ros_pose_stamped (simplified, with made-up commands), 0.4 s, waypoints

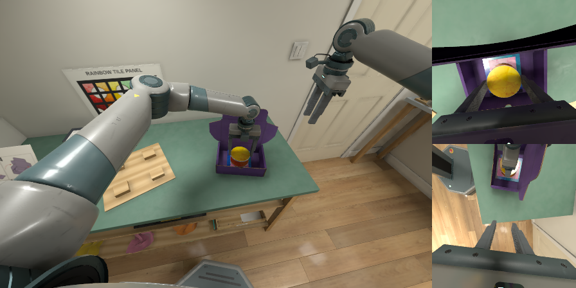R 673 -275 301, -1 0 -100, 100 7 -1, 44. L 647 -35 74, 0 0 -100, 6 -100 0, 95. Base. Head 9 46. Camera 137 10 656, 69 11 -72, 15 -99 0
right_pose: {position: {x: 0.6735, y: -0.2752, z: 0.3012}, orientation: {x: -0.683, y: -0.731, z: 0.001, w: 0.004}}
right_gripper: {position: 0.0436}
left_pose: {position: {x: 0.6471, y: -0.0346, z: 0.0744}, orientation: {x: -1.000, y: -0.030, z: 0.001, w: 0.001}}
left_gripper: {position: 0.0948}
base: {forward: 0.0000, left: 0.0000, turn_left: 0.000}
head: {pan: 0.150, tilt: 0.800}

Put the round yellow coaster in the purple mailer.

right_pose: {position: {x: 0.6735, y: -0.2753, z: 0.3014}, orientation: {x: -0.683, y: -0.731, z: 0.001, w: 0.004}}
left_pose: {position: {x: 0.6478, y: -0.0343, z: 0.0365}, orientation: {x: -1.000, y: -0.030, z: 0.000, w: 0.001}}
left_gripper: {position: 0.0869}
head: {pan: 0.148, tilt: 0.800}
